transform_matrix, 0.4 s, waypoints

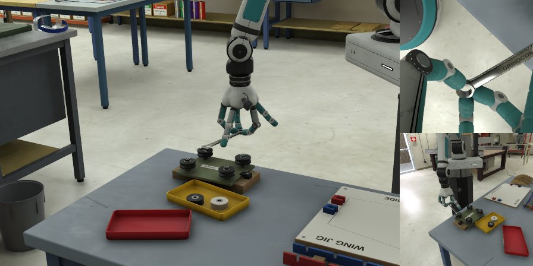R 474 -116 61, 0 0 -100, 51 -86 0, 15, tips 0 -15 131, 111 -36 131, 9 12 131, -10 13 131, -109 -36 132. Base. Camera 965 1485 690, -21 -91 -35, -97 24 -4
matrix: 0.858 0.514 0.000 0.474 0.514 -0.858 0.001 -0.116 0.001 0.000 -1.000 0.061; gripper: 0.015; thumb: 0.000 -0.015 0.131; index: 0.111 -0.036 0.131; middle: 0.009 0.012 0.131; ring: -0.010 0.013 0.131; little: -0.109 -0.036 0.132
base: 0.000 0.000 0.000

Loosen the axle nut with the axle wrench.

matrix: 0.543 0.840 0.002 0.521 0.840 -0.543 0.003 -0.163 0.003 0.000 -1.000 0.061; gripper: 0.000; thumb: 0.000 0.001 0.117; index: 0.112 -0.036 0.131; middle: -0.001 0.000 0.119; ring: 0.000 0.000 0.119; little: -0.111 -0.036 0.131
